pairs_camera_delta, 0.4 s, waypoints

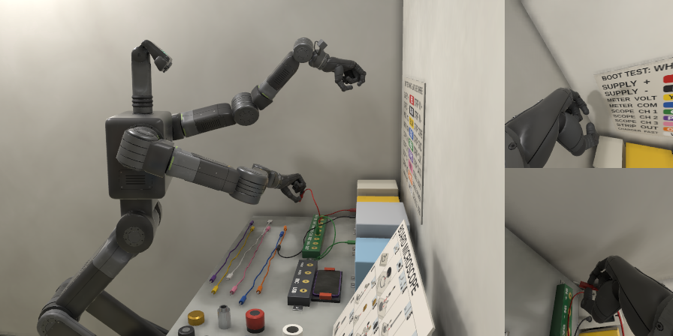R 194 117 1758, 70 71 11, 41 -52 75, 0, tips 18 36 106, 19 57 107, 7 45 62, -10 43 56, -22 42 51. L 350 -267 1554, 44 90 1, -87 43 -23, 8, tips 18 -30 106, 18 -64 108, 6 -43 74, -10 -40 66, -22 -39 59. Base. Camera 1339, -5 -98 -21

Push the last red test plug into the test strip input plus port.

R: position x=+30 y=+0 z=-1 rotation rx=-10.4 ry=-8.2 rz=-11.8 grip=-1 thumb thumb_x=+1 thumb_y=+7 thumb_z=-4 index index_x=+1 index_y=-8 index_z=-5 middle middle_x=+0 middle_y=-1 middle_z=+1 ring ring_x=+0 ring_y=+1 ring_z=-1 little little_x=+0 little_y=+0 little_z=+0 | L: position x=+0 y=+0 z=+0 rotation rx=+0.1 ry=+0.0 rz=+0.0 grip=+1 thumb thumb_x=+0 thumb_y=+0 thumb_z=+0 index index_x=+0 index_y=+0 index_z=-1 middle middle_x=+0 middle_y=+0 middle_z=+0 ring ring_x=+0 ring_y=+0 ring_z=-1 little little_x=+0 little_y=+0 little_z=+0 | base forward=+0 left=+0 turn_left=+0.0
